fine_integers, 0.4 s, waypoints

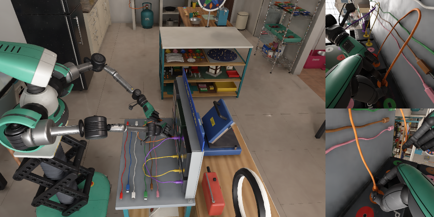R 689 68 846, 77 -2 -64, -15 97 -20, 0, tips 21 39 123, 18 61 127, 7 45 62, -10 43 56, -22 42 50. L 617 206 867, 77 1 -64, -1 100 -1, 2, tips 15 -34 124, 16 -58 126, 7 -45 63, -10 -43 56, -22 -42 51. Base. Camera 568 -888 1840, 5 78 -62, 100 -5 2
68913,6843,84626,-2750,22514,-1533,0,2113,3906,12267,1793,6085,12725,662,4477,6221,-1017,4346,5551,-2240,4204,5043,61733,20629,86657,-192,22608,10,231,1548,-3442,12411,1599,-5830,12601,665,-4517,6261,-1027,-4289,5635,-2213,-4216,5117,0,0,0

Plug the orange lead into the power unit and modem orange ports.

69543,6519,84651,-2649,22454,-1590,0,2271,6750,10822,2289,2423,10875,659,4480,6215,-1027,4363,5539,-2206,4205,5032,61812,20617,86589,-190,22621,8,0,1611,-4435,12115,1766,-4834,12299,662,-4516,6249,-1062,-4228,5581,-2177,-4224,5123,12,0,0
